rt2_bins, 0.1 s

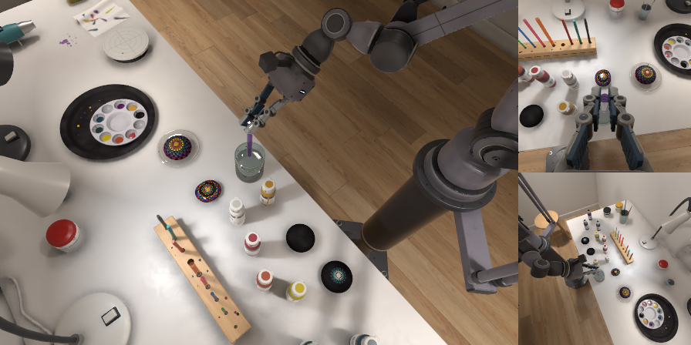R 443 -26 211, 57 43 -70, 60 -80 0, 10. Camera 399 363 762, 2 -45 -89, -99 -11 3

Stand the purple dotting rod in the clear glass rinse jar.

0 128 128 116 128 128 128 255
